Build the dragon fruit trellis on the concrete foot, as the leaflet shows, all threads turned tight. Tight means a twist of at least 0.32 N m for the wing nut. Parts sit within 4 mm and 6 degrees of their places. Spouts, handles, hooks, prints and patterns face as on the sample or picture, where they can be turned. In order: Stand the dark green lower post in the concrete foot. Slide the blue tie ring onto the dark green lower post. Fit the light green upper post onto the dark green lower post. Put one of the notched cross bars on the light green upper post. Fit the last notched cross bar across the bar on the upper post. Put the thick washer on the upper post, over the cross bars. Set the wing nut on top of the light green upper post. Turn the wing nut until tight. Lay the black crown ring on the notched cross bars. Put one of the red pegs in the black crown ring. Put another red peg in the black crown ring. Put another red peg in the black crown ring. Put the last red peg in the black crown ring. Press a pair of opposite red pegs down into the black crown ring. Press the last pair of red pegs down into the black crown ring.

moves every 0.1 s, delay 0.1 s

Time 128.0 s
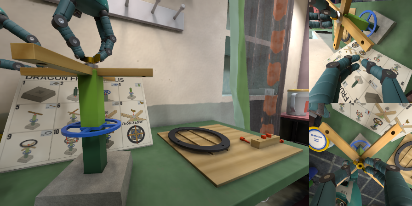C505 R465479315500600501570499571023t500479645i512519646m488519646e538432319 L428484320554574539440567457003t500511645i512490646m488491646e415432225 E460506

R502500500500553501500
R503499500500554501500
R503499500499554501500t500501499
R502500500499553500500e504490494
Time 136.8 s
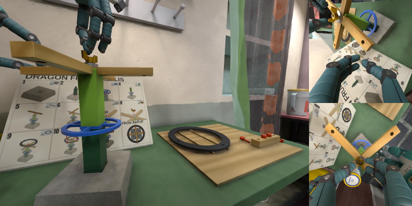C505 R466475315499600500586501449022t500480645i512519646m488518647e542424316 L428484320554574539440567457003t500511645i512490646m488491646e415432225 E460506

R497499501501441500500
R497502500501440500500
R497500499501441499500e494507503
R498499499500441499500
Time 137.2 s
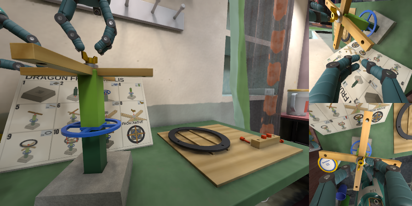C505 R465474315499600500594500535022t500480645i512519646m488519647e539428318 L428484320554574539440567457003t500511645i512490646m488491646e415432225 E460506

R498500498500441500500
R498501498501441500500
R499501497501440499500
R500500497500441499500e496507503
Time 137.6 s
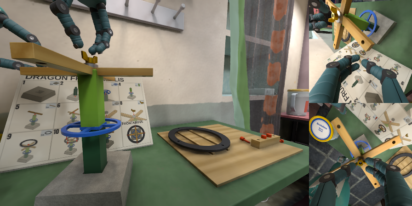C505 R464474314500600501530499595022t500480645i512519646m488519647e537432319 L428484320554574539440567457003t500511645i512490646m488491646e415432225 E460506

R500501497500442500500
R501504497500441500500
R501507497500446499500e499509504
R500510499500469499500
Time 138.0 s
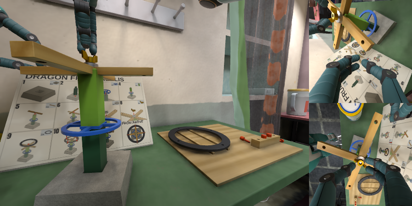C505 R464475313500600501446499584022t500480645i512519646m488519647e535436321 L428483320554574539440567457003t500511645i512490646m488491646e415432225 E460506

R500509500500497500500
R500506502500525500500
R499503503500546500500
R499501502500554501500
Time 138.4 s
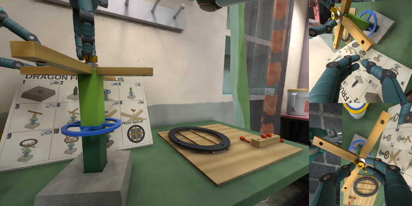C505 R464478313501600501453499588022t500480645i512519646m488519647e536438322 L428483320554574539440567457003t500511645i512490646m488491646e415432225 E460506

R499500502500555501500e505490496
R500500503500556501500
R501500503499556500500t500499500
R501500503499555500500
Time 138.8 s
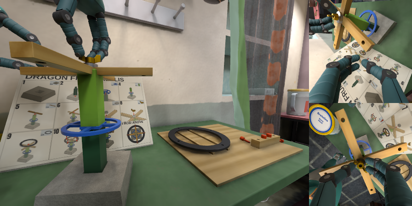C505 R464479314500600501535499594022t500480645i512519646m488520647e537434321 L428484320554574539440567457003t500511645i512490646m488491646e415432225 E460506

R502500503500555501500
R503500502500556501500e506488495
R502500501500555500500t500501500
R502499500500555500500
